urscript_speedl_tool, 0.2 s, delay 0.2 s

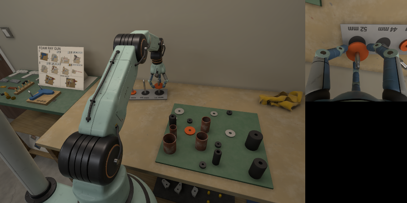R -12 587 909, 1 100 0, -82 1 58, 54, tips 0 -32 147, 33 19 147, -31 17 147. Base. Camera 664, -6 62 78, 100 9 0

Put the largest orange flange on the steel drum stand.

speedl(in_tool([0.000, 0.000, 0.063, 0.00, 0.00, 0.00]), a=5)
rq_move(185)
set_thumb([0.000, 0.000, 0.000])
set_index([0.000, 0.000, 0.000])
set_middle([0.000, 0.000, 0.000])
set_base([0.000, 0.000, 0.00])
